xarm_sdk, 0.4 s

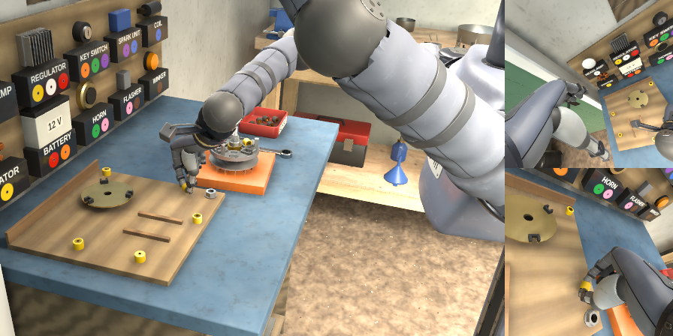R 594 -35 31, 0 0 -100, 72 -69 0, 4, tips 15 32 124, 16 59 126, 6 43 74, -10 40 66, -21 39 59. L 579 119 443, 0 0 -100, -100 -9 0, 96, tips 15 12 123, 21 -106 124, 4 -106 125, -13 -107 122, -28 -104 102. Base. Camera 331 877 570, 12 -88 -46, -98 -17 6
right.set_servo_cartesian([593.7, -35.3, 30.6, 179.9, 0.0, 46.2])
right.set_gripper_position(35)
right.move_thumb(15.2, 32.4, 124.3)
right.move_index(15.6, 59.4, 125.9)
right.move_middle(6.4, 43.4, 74.3)
right.move_ring(-10.2, 40.4, 66.0)
right.move_little(-21.1, 39.1, 59.5)
left.set_servo_cartesian([579.3, 119.1, 443.4, 179.9, -0.1, -84.9])
left.set_gripper_position(850)
left.move_thumb(15.1, 12.0, 123.1)
left.move_index(21.1, -105.6, 124.2)
left.move_middle(4.0, -106.2, 125.3)
left.move_ring(-12.5, -106.9, 121.5)
left.move_little(-28.1, -104.4, 102.2)
base.move(0.0, 0.0, 0.0)

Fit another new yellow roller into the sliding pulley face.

right.set_servo_cartesian([593.4, -37.3, 36.8, 179.9, 0.0, 47.2])
right.set_gripper_position(0)
right.move_thumb(15.9, 44.6, 120.6)
right.move_index(17.8, 46.6, 121.2)
right.move_middle(6.4, 43.4, 71.3)
right.move_ring(-10.2, 40.4, 63.0)
right.move_little(-21.1, 39.1, 57.5)
left.set_servo_cartesian([579.5, 119.2, 443.3, 179.9, -0.1, -84.9])
